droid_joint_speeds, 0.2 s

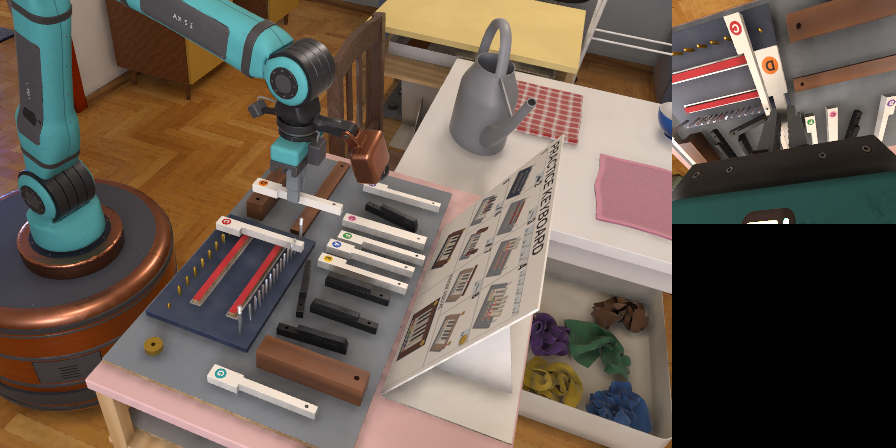R joints 2 10 92 0 78 -9, 755 -22 128, 0 1 -100, -13 99 1, 11. Camera 1153 -714 731, -32 70 -64, 88 47 8

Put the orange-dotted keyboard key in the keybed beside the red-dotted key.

[0.28, -0.11, 0.34, 0.00, -0.23, -0.28, 1.00]
